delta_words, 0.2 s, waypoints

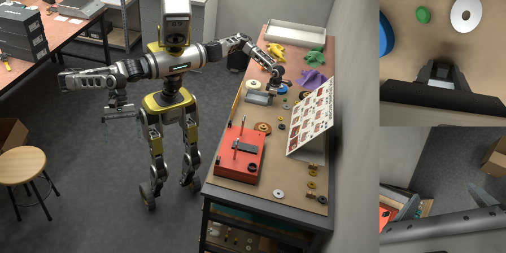R -225 878 898, 12 82 -56, -98 0 -21, 110. L 529 1208 1574, 0 100 0, -31 0 -95, 44. Base. Camera 1232, 2 67 74, 100 -3 0

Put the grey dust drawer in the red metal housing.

R right 0 L close 40 B500500500
